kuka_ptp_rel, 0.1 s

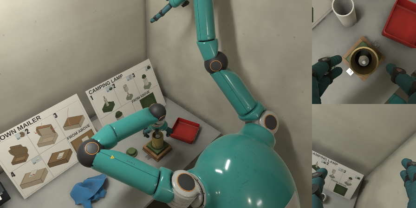R joints 158 16 43 36 -32 -106 55, 635 -134 1421, 79 15 -60, 41 -85 33, 126, tips 0 -75 146, 12 74 147, -12 74 147. L joints 127 68 -76 133 -85 74 -39, 411 64 936, 23 -22 -95, -69 -73 0, 78, tips 0 48 146, 12 -47 147, -12 -47 147. Torso joints 366. Camera -176 568 1864, 56 -47 -69, -64 -77 0

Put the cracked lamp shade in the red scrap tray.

L: PTP_REL {A1 -0.71, A2 -0.66, A3 -0.43, A4 -0.23, A5 -1.18, A6 -0.33, A7 0.30}
L: GRIP(57.8)
L: SET_thumb({thumb_x 0.0, thumb_y -7.0, thumb_z 0.0})
L: SET_index({index_x 0.0, index_y 6.0, index_z 0.0})
L: SET_middle({middle_x 0.0, middle_y 7.0, middle_z 0.0})
